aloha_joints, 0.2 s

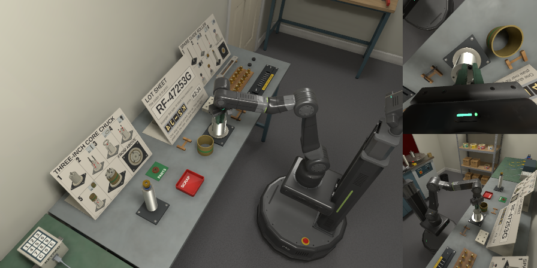R joints -27 29 52 0 99 -123, 559 181 129, 0 0 -100, 50 87 0, 13. Torso joints 185. Base. Camera 86 1146 1293, 33 -55 -76, -86 -52 0
[-0.471, 0.502, 0.914, -0.002, 1.728, -2.152, 0.12, 0.185, 0.000, 0.000, 0.000]

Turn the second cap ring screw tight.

[-0.472, 0.502, 0.913, -0.004, 1.728, -2.658, 0.12, 0.185, 0.000, 0.000, 0.000]
